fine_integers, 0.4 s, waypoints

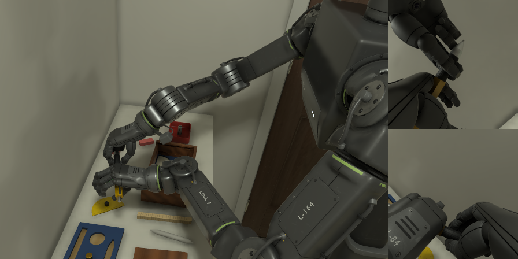R 533 39 956, 11 12 -99, 96 26 14, 0, tips 13 36 102, 19 48 104, 5 45 102, -8 33 51, -18 33 46. L 549 88 913, 63 14 -76, -77 -4 -64, 35, tips 11 -7 105, 19 -50 101, 3 -60 104, -10 -47 99, -21 -44 89. Base. Camera 338 636 1516, 3 -82 -57, -99 -12 12
53250,3942,95554,18911,24835,2563,0,1305,3639,10154,1938,4827,10389,483,4494,10175,-816,3347,5072,-1754,3281,4596,54912,8770,91281,-18603,16938,-5317,3505,1114,-730,10480,1873,-4992,10143,349,-5996,10374,-1012,-4702,9918,-2110,-4445,8858,0,0,0

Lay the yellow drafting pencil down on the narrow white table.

54565,298,94979,18915,24840,2566,0,1305,3739,10154,1838,4427,10289,483,4594,10275,-813,3445,4820,-1766,3381,4405,53508,12013,92065,-18579,16930,-5310,4522,1215,-1029,10480,1773,-6792,10543,336,-6827,10539,-1053,-6818,10254,-2341,-7052,9202,6,5,4
